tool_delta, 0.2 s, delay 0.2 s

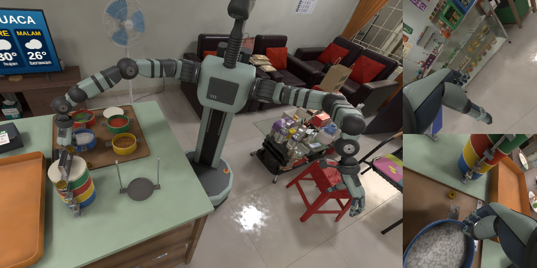R -462 739 639, 4 94 35, -10 35 -93, 0, tips 13 34 104, 19 44 105, 5 45 105, -9 35 48. L 583 583 367, 1 100 -5, -44 5 90, 81, tips 13 10 103, 18 -89 104, 3 -89 105, -11 -90 102. Base. Camera 810, 10 67 73, 99 -15 0

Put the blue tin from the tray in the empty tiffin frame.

R515498478501497493500t503522489i498491496m499489493r500501499 L500500500500500500500 B500500500
